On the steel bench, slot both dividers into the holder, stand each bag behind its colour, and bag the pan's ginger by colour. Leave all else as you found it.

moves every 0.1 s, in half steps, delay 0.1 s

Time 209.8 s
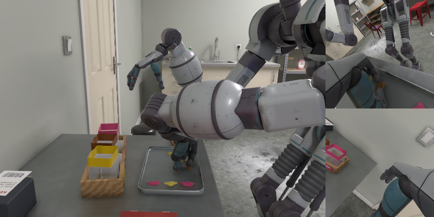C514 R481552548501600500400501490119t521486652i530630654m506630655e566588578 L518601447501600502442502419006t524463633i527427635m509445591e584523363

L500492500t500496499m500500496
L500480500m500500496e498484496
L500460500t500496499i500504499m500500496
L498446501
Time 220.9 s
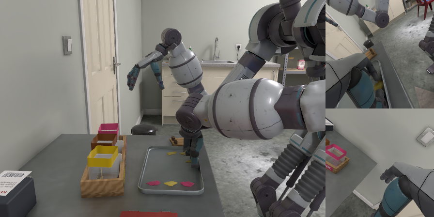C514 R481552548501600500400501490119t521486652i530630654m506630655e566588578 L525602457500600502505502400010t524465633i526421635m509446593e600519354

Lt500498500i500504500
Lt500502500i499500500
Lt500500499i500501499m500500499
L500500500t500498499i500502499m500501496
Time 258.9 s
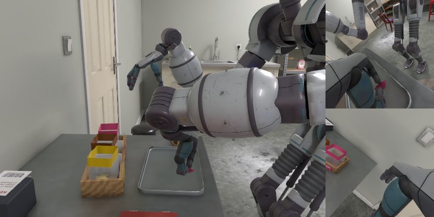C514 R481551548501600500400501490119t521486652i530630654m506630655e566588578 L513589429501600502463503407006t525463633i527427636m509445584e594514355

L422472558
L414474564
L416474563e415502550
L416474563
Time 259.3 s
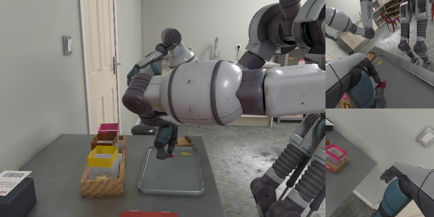C514 R480552548501600500400501490119t521486652i530630654m506630655e566588578 L495583442502600503463503407006t524463633i527427635m509445585e577517366

L416472563
L417476562t500496499i500503499
L415474561m500500499
L415474561i500504499m500500498e423490571
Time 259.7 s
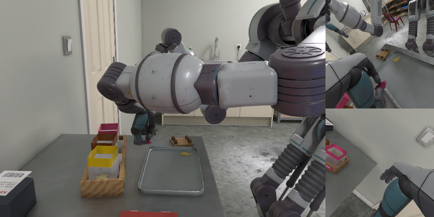C514 R481552548501600500400501490119t521486652i530630654m506630655e566588578 L479578454502600503463503407005t524462633i527427635m509445585e559518380

L416474563t500496498m500500497e425484574
L416472563e427484580
L416476563m500499498e430486587
L417480560i501504498e434486592
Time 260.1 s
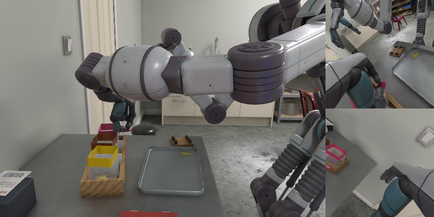C514 R481552548501600500400501490119t521486652i530630654m506630655e566588578 L459571469502600503463503407005t524462633i527427636m509445582e543514398

L423488555e442486591
L452508535
L478522515
L496520500499500503500
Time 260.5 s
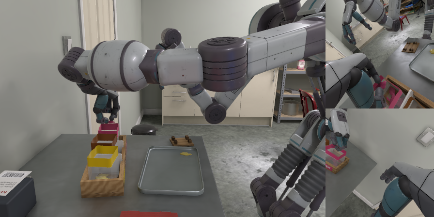C514 R480552548501600500400501490119t521486652i530630654m506630655e566588578 L448571477502600502463503407005t524462633i527427636m509444581e535514412

hold
hold
L501500502
hold
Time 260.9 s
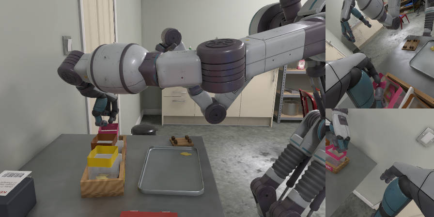C514 R481552548501600500400501490119t521486652i530630654m506630655e566588578 L448573477501600502463502407005t524462633i527427636m509444581e535514412

hold
Lt500498500i500502499
L500498500t500500501i500501500
L500496500t500501500i500499500
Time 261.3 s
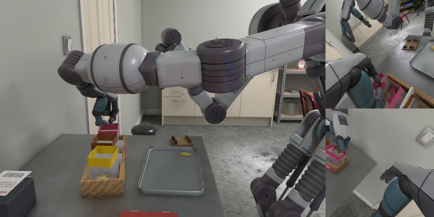C514 R480552548501600500400501490119t521486652i530630654m506630655e566588578 L448573477501600502463502407006t524462634i527427636m509444581e535514412

L500496500
L500494500t500502499i500498500
L502492499t500504500i499493500m500501505
L518490497t500507500i499490500m500501508
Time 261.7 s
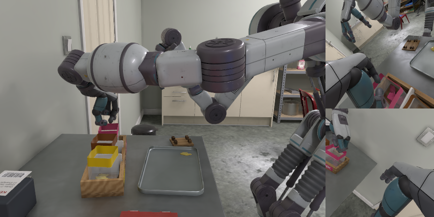C514 R480552548501600500400501490119t521486652i530630654m506630655e566588578 L448572477501600502463502407008t524463633i527425636m509444582e535513411

L539494495t500509502i499489499m500501508
L568508491t500507500i499492499m500500506e540512434
L590522489502500499500e555518419
L602530486t500500499e564522415
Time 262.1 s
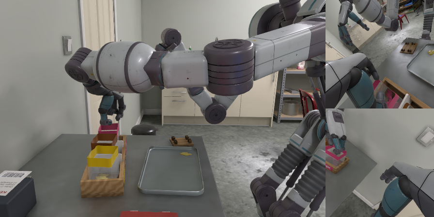C514 R480552548501600500400501490119t521486652i530630654m506630655e566588578 L458572476500600502463502407023t524473634i525413635m509446591e543516398

L604530485m500500501e567522422
L604532485503500497500e566520429
L603530488e568516433
L603534488e568516439
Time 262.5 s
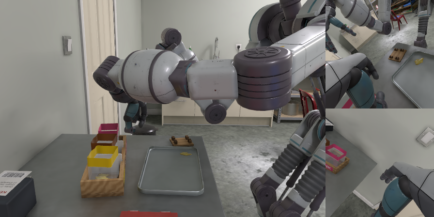C514 R481552548501600500400501490119t521486652i530630654m506630655e566588578 L480579473501600503463503407023t524472633i525412635m509446593e557519382

L603530488e568514444
L602530486504500498500e568510446
L601534487e566510451
L586544488e556512464
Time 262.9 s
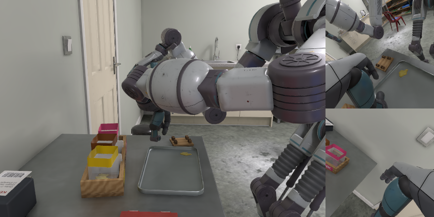C514 R481552548501600500400501490119t521486652i530630654m506630655e566588578 L502585470501600504463503407023t524472633i525412635m509446593e572521370

L566554492e543520478
L537548496e524516490
L513532499501500497500
L500516500
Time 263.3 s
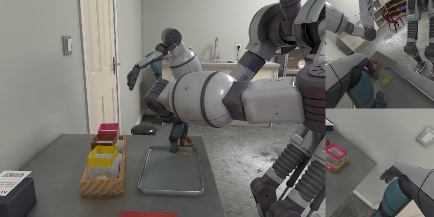C514 R481552548501600500400501490119t521486652i530630654m506630655e566588578 L514595469501600504463504407023t524472633i525412635m509446593e578524367

hold
hold
hold
hold
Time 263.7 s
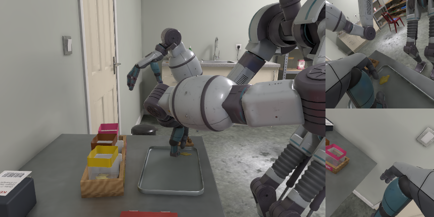C514 R481552548501600500400501490119t521486652i530630654m506630655e566588578 L514596469502600504463505407023t524472633i525412635m509446593e578525368

L512514497
L522526495
L520528496
L507518495
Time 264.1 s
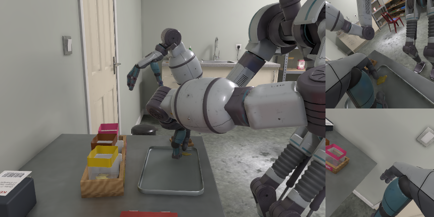C514 R481552548501600500400501490119t521486652i530630654m506630655e566588578 L517601468502600504463505407023t524472633i525412635m509446593e580526367

L498510486
L497506471
L497506462
L498504464i499499502
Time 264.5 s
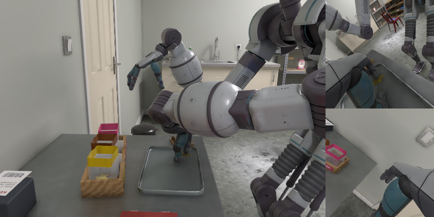C514 R481552548501600500400501490119t521486652i530630654m506630655e566588578 L517601463502600505463505407022t524472633i525412634m509446593e583526365

L499496477
L498486494e498486496
L493480525496506502500i500499501e474490511
L486478545494510502500i500500499e456498525
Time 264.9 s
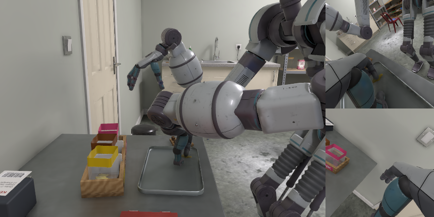C514 R481552548501600500400501490119t521486652i530630654m506630655e566588578 L516599461502600504463505407023t524472633i525411636m509446593e582524365

L489488537496508502500
hold
L500500500
hold
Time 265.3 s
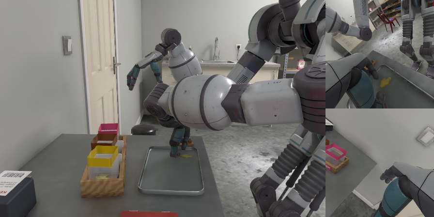C514 R480552548501600500400501490119t521486652i530630654m506630655e566588578 L514597467501600502459502409023t524472633i525411635m509446593e577524368

hold
hold
L512512508500506500500t500497500i500503500
L525522513500512500500t500495500i500505500
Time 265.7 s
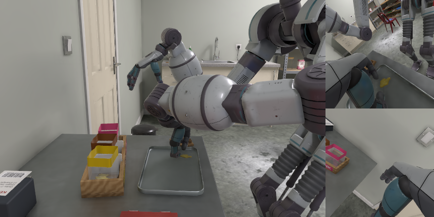C514 R480552548501600500400501490119t521486652i530630654m506630655e566588578 L515597467501600502458502409023t524472633i525412635m509446593e577525368

L522524511i501505500
L510516502i501505500
L504510498i501505500
Lt500498500i500505500
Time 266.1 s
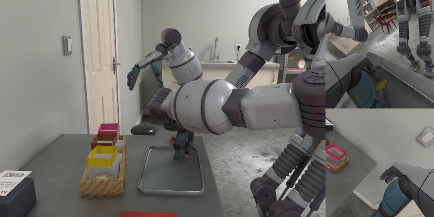C514 R481552548501600500400501490119t521486652i530630654m506630655e566588578 L518601469501600502454502411014t524467633i526418635m509446593e578527368

Lt500498500i500504500
Lt500497500i500504500
Lt500497500i500504500
Lt500496500i500504500
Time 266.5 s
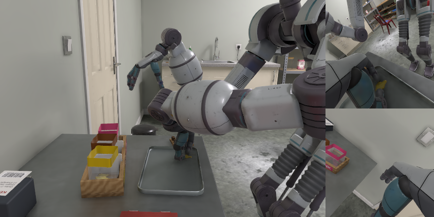C514 R481552548501600500400501490119t521486652i530630654m506630655e566588578 L518602469501600502454502411009t524464633i526423635m509446593e578527368

Lt500500499i500501500
Lt500498499i500502499m500500497
Lm500501496
Lt500497499i500503499m500500496
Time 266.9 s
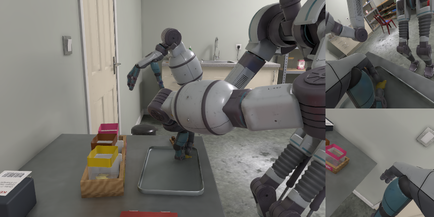C514 R481552548501600500400501490119t521486652i530630654m506630655e566588578 L518601469501600502454502411008t524464633i527424635m509446591e578527368

L500492500t500497499m500500496
L500482500m500500496
L500460500t500497499i500504499m500500496
L500448500e497474493
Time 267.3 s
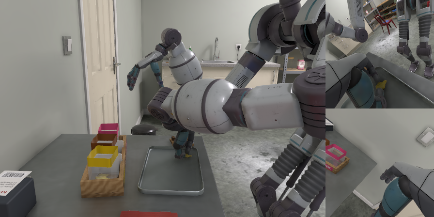C514 R480552548501600500400501490119t521486652i530630654m506630655e566588578 L519597468501600502454502411007t524463633i527425635m509446585e578525368

L498462501t501496499i501504499m500500497
L498486501
Lm500499498
hold
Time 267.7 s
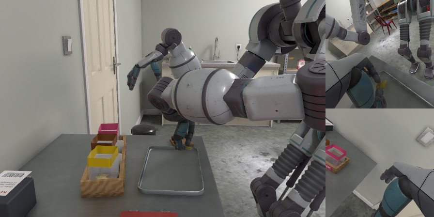C514 R481552548501600500400501490119t521486652i530630654m506630655e566588578 L519592469501600502454502411007t524463633i527426635m509446582e578523367

L497498497
L479482485
L455468469
L431464453
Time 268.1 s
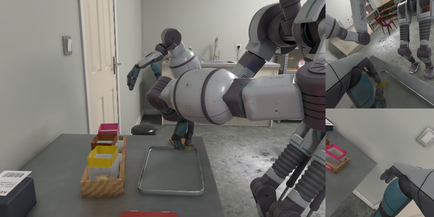C514 R481552548501600500400501490119t521486652i530630654m506630655e566588578 L515590466501600502454502411007t525463633i527426635m509445581e577521367

L418470443e474482511
L411472437e467480516
L411470435e465482519
L411470437e462482522
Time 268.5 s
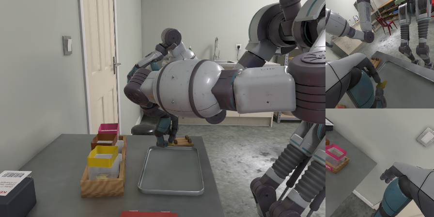C514 R480552548501600500400501490119t521486652i530630654m506630655e566588578 L498583454501600503454503411007t525463633i527426635m509445581e571518370

L411470437
L409470438
L409472438
L409472438e446478542
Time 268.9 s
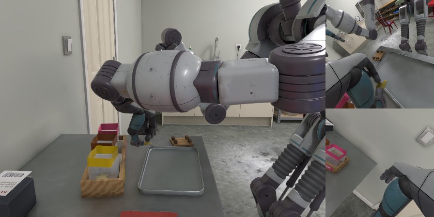C514 R481552548501600500400501490119t521486652i530630654m506630655e566588578 L479576441502600504454504411006t525463633i527426635m509445581e561515377

L411472437e442472548
L411476437e437472556
L415484442
L444504463
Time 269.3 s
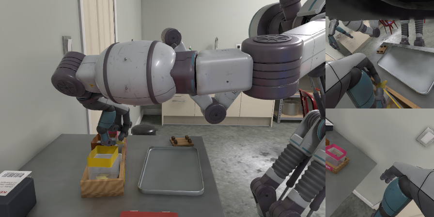C514 R481552548501600500400501490119t521486652i530630654m506630655e566588578 L457570426502600504454504411006t525463633i527426635m509445581e548510389

L473520483
L493520494
L499506498496500502500
hold
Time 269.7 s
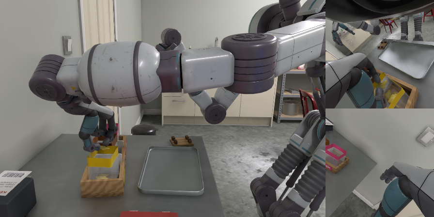C514 R480552548501600500400501490119t521486652i530630654m506630655e566588578 L454573423501600503454503411006t525463633i527426635m509445581e545510393

hold
L500500500t500497499
L500498500t500499500i500501500
Lt500501500i500499500
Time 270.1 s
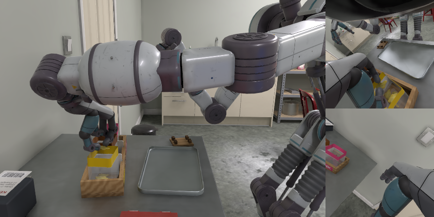C514 R480552548501600500400501490119t521486652i530630654m506630655e566588578 L454573423501600502454502411006t525463633i527426635m509445581e546510393

L500496500
L500494500t500502500i500498500
L500490500t500503500i499495500m500501503
L503474501t500506501i499492500m500501507
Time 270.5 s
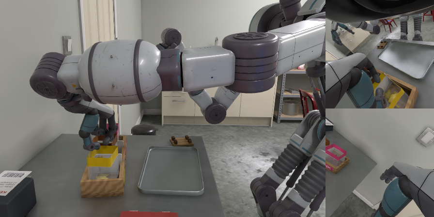C514 R481552548501600500400501490119t521486652i530630654m506630655e566588578 L454571424501600502454502411009t524464633i527424635m509445581e546510392

L508452503t500508500i499490500m500500508
L524428512t500510500i499489500m500500507
L543418521t499510505i498489501e534470451
L562420529t497510511i497490507m500500503e545470442
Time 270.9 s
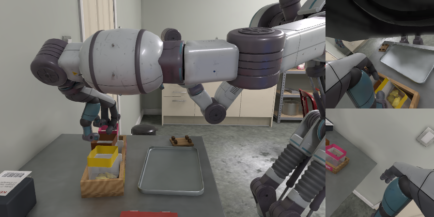C514 R480552548501600500400501490119t521486652i530630654m506630655e566588577 L457560425501600502454502411025t524474634i526412635m509446591e550505385

L570432534t497510515i497492512e549480445
L560452529t498508513i497490516e539488458
L543470519t502509508i499490511
L522488511t501511504
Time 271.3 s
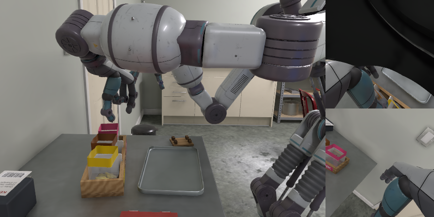C514 R481552548501600500400501490119t521486652i530630654m506630655e566588577 L471547431500600501454501411045t521487651i521397652m509446593e559502376

Lt502512501i500491501
Lt501511500i500489500
Lt501512500i500488500
Lt498510500i500490500
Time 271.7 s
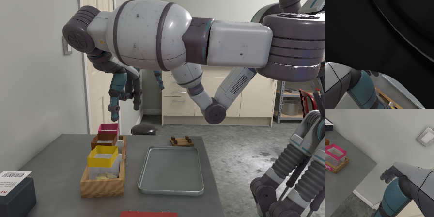C514 R480552548501600500400501490119t521486652i530630654m506630655e565588578 L472546432501600502454502411066t524501653i521384655m509446593e559502375

Lt498510499i500490499
Li500493498
hold
hold
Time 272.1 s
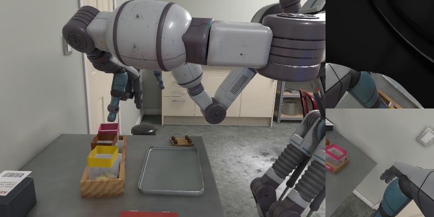C514 R481552548501600500400501490119t521486652i530630654m506630655e566588578 L472546432501600502454502411082t522513652i521374654m509446593e559502375

hold
hold
hold
hold
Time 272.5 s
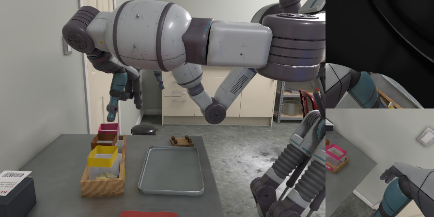C514 R481552548501600500400501490119t521486652i530630654m506630655e566588578 L472546432501600502454502411083t522514652i521375654m509446593e559502376

hold
hold
hold
hold
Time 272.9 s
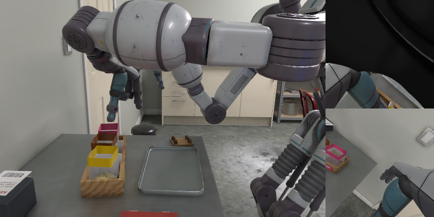C514 R480552548501600500400501490119t521486652i530630654m506630655e566588578 L472546432501600502454502411083t522514652i521375654m509446593e559502376

hold
hold
hold
hold
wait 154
done
